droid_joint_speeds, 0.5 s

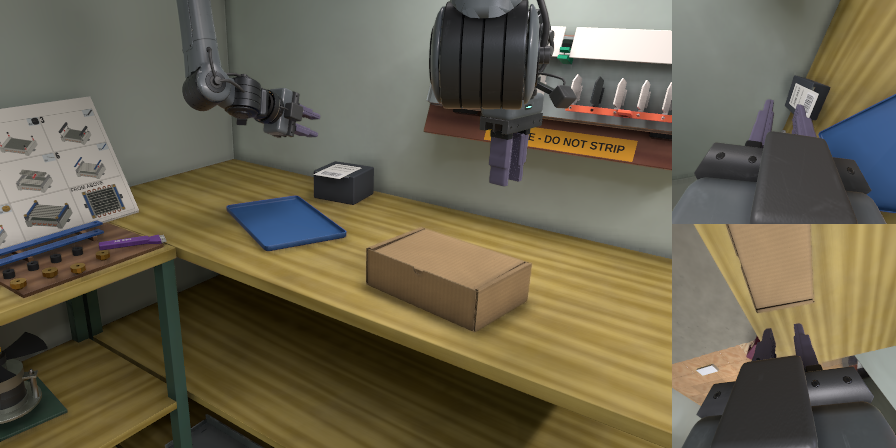R joints -9 12 -43 109 24 -95 -83, 282 -67 240, 0 0 -100, 97 23 -1, 29. L joints -17 61 -74 85 74 -15 -8, 241 498 222, 88 26 -40, -32 -30 -90, 30. Torso joints 746. Base. Camera -419 -751 512, 47 81 -35, 87 -50 0

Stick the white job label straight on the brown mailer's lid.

[0.00, 0.00, 0.00, 0.00, 0.00, 0.00, 0.00, 0.69, -0.07, 0.01, 0.10, -0.18, 0.03, 0.21, -0.05, 0.68, -0.001, 0.000, 0.000, 0.000]
